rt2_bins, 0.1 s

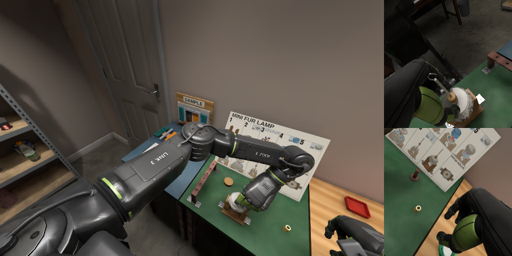R 360 -251 166, -1 1 -100, 100 7 -1, 14, tips 15 26 124, 15 67 126, 6 44 74, -10 40 66, -21 39 59. L 391 -12 139, 9 25 -96, 93 -36 0, 20, tips 15 -23 124, 15 -71 125, 6 -44 74, -10 -40 66, -21 -39 59. Base. Camera 100 36 632, 71 37 -61, 46 -89 0

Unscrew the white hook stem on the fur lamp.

0 128 128 128 128 128 128 216 128 128 128 128 128 128 128 128 128 128 128 128 128 128 128 128 128 128 127 128 90 201 128 128 128 128 128 128 128 128 128 128 128 128 128 128 128 128 128 128
